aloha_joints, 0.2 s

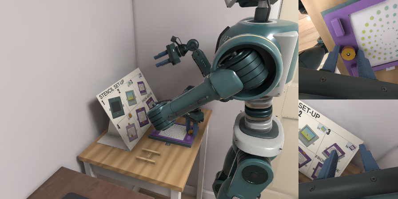R joints 12 9 13 131 -148 81 131, 503 -249 321, 87 27 -41, 47 -71 52, 46. L joints 52 4 -99 100 51 -87 -22, 253 -64 38, 0 1 -100, 84 -54 0, 36. Torso joints 494. Base. Camera 45 861 674, 38 -81 -44, -91 -40 -4
[0.910, 0.072, -1.735, 1.753, 0.885, -1.518, -0.382, 0.33, 0.210, 0.153, 0.224, 2.286, -2.586, 1.418, 2.287, 0.41, 0.494, 0.000, 0.000, 0.000]

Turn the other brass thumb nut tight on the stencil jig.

[0.820, 0.086, -1.650, 1.760, 0.805, -1.585, 0.074, 0.33, 0.211, 0.154, 0.224, 2.287, -2.587, 1.419, 2.288, 0.41, 0.494, 0.000, 0.000, 0.000]
